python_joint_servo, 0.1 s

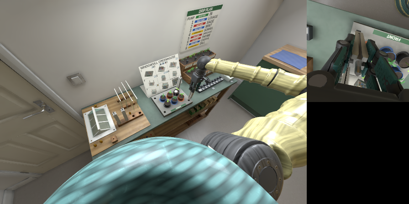R joints 125 92 44 116 -96 -81 20, 531 -587 1035, -1 0 -100, -7 100 0, 23. Torso joints 826. Base. Head -25 53. Camera 118 -39 1666, 54 -25 -80, -42 -91 0
arm.servo_j([2.173, 1.614, 0.770, 2.020, -1.683, -1.411, 0.357])
arm.gripper.move(0.023)
torso.move(0.826)
base.move(0.000, 0.000, 0.000)
head.move(-0.436, 0.926)

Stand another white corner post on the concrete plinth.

arm.servo_j([2.168, 1.612, 0.764, 2.017, -1.685, -1.401, 0.357])
arm.gripper.move(0.014)
head.move(-0.433, 0.925)
